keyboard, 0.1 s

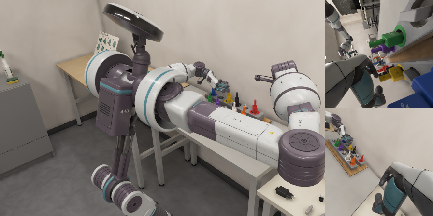R 468 683 1111, 0 100 0, 54 0 84, 15, tips 25 33 133, 26 83 135, 9 54 93. L 368 858 1696, 93 34 -11, 11 1 99, 16, tips 24 -32 133, 26 -83 136, 9 -54 87. Base. Camera 1008, -5 50 87, 100 9 0

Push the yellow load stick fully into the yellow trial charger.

L> d1 f2 w5 x2
